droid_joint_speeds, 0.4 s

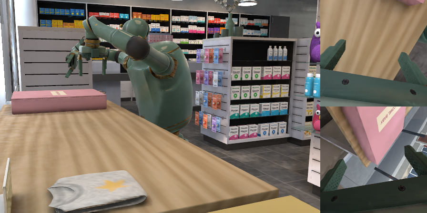R joints 64 101 -35 107 161 -70 -145, 507 -392 194, 48 66 -58, 1 66 75, 110. L joints 127 47 -79 111 159 -126 31, 478 180 196, 0 -13 -99, -99 -12 1, 100. Torso joints 148. Base. Camera 797 1653 267, -40 -90 -15, -91 41 1

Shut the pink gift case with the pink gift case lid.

done
